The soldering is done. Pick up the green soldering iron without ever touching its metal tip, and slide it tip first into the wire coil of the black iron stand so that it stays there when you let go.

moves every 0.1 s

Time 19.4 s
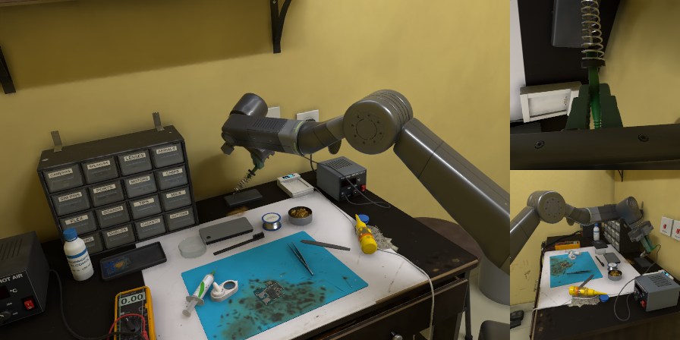C525 R494618517504586551438462568010e553558419

hold
hold
hold
hold
R501495497
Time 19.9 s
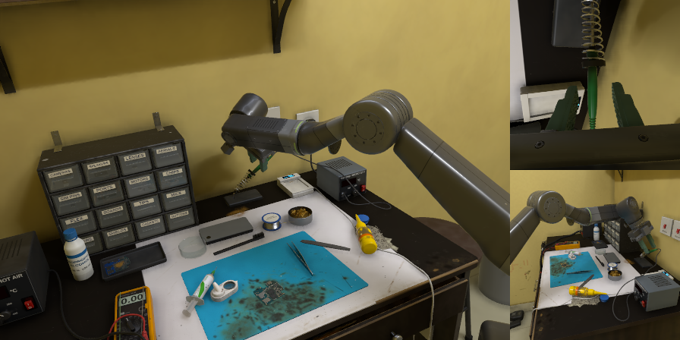C525 R494618517504586551438462568038e553558419

R501488493
R503479486
R505470478
R509465473
R512465471
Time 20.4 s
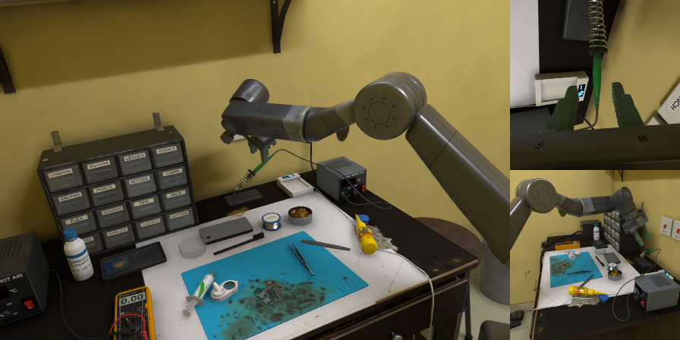C525 R496608510503586551438462568038e558548412

R513470473
R511476477
R508485485
R504493494
hold
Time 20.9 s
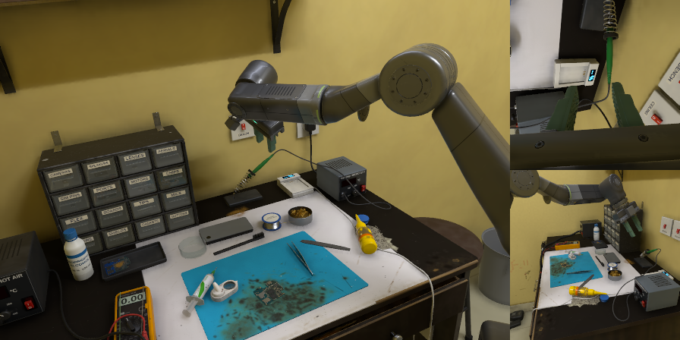C525 R501596499503586551438462568038e564537404

hold
R501499499
hold
hold
hold
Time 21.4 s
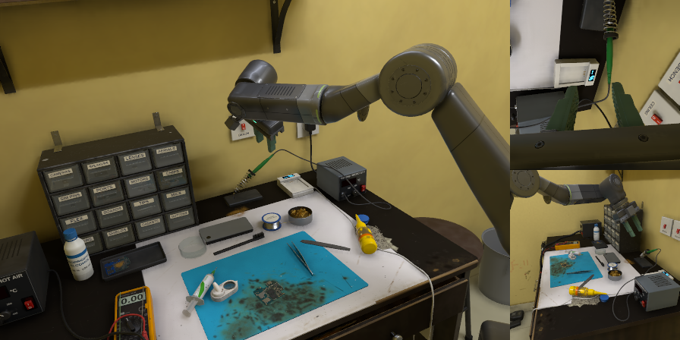C525 R501596499504586551438462568038e564537404

hold
hold
hold
